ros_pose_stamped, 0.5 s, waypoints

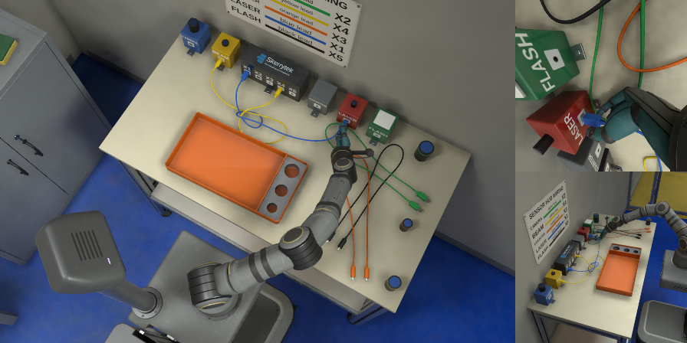R 695 -80 42, 87 50 0, 0 0 -100, 14, tips 12 21 105, 13 58 105, 5 37 62. Base. Camera -29 -249 1619, 28 20 -94, 50 -87 -3
pose: {position: {x: 0.6945, y: -0.0800, z: 0.0419}, orientation: {x: -0.612, y: 0.356, z: -0.354, w: 0.611}}
gripper: {position: 0.0143}
thumb: {thumb_x: 0.0124, thumb_y: 0.0207, thumb_z: 0.1048}
index: {index_x: 0.0129, index_y: 0.0580, index_z: 0.1051}
middle: {middle_x: 0.0052, middle_y: 0.0372, middle_z: 0.0620}
base: {forward: 0.0000, left: 0.0000, turn_left: 0.000}

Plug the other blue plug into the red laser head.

pose: {position: {x: 0.6945, y: -0.0800, z: 0.0421}, orientation: {x: -0.612, y: 0.356, z: -0.354, w: 0.611}}
gripper: {position: 0.0011}
thumb: {thumb_x: 0.0125, thumb_y: 0.0289, thumb_z: 0.1048}
index: {index_x: 0.0129, index_y: 0.0513, index_z: 0.1052}
middle: {middle_x: 0.0052, middle_y: 0.0379, middle_z: 0.0612}
base: {forward: 0.0002, left: 0.0001, turn_left: 0.001}
